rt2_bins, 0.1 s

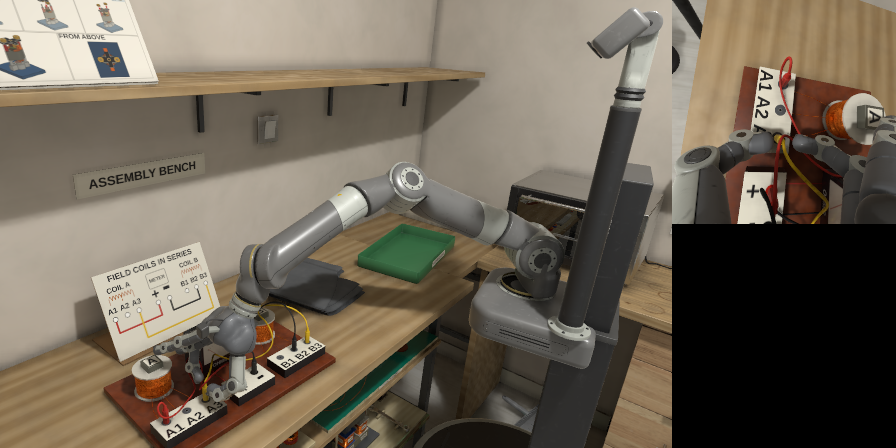R 555 672 73, 24 42 -88, 97 -15 19, 22, tips 0 -25 158, 30 122 160, 0 21 159, -30 120 161. Base. Camera -45 1245 743, 45 -82 -36, -87 -50 5

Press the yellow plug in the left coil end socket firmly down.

0 128 128 128 128 128 128 215 128 128 128 128 128 128 128 128 128 128 128 128 128 128 128
